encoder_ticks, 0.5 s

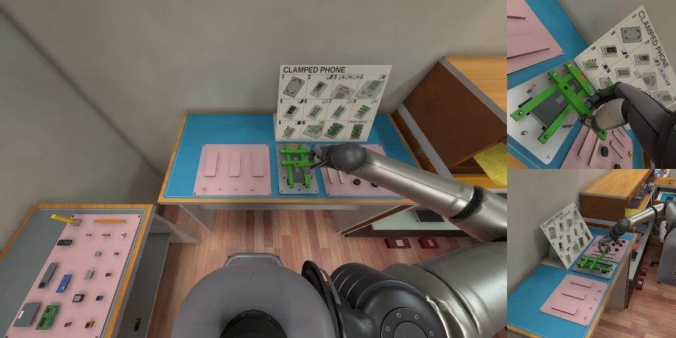R joints 106 80 65 132 -127 -61 61, 441 -211 101, 0 -3 -100, 100 3 0, 11, tips 13 27 104, 19 51 105, 5 50 105, -8 36 47. Torso joints 830. Base. Head 0 59. Camera 118 -2 602, 52 0 -86, 0 -100 0
3249,2958,2787,3551,597,1357,2740,11,13,27,104,19,51,105,5,50,105,-8,36,47,830,0,0,2048,2049,2719

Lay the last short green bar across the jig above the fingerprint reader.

3157,2884,2795,3575,487,1344,2870,0,15,45,98,18,43,103,4,42,102,-8,35,48,830,0,0,2048,2049,2719
